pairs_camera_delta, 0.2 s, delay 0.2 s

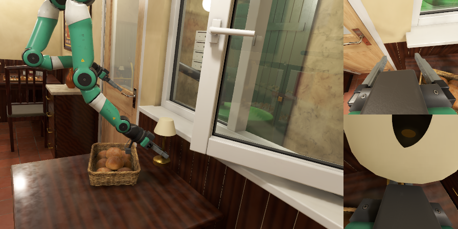R -30 183 1114, 72 58 37, 24 29 -92, 14. L -323 -159 1446, 60 53 61, 55 29 -78, 80. Base. Camera 665, 11 -96 -27

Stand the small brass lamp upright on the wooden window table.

R: position x=+0 y=+6 z=-4 rotation rx=-0.1 ry=+1.0 rz=+0.3 grip=-14 | L: position x=+0 y=+0 z=+0
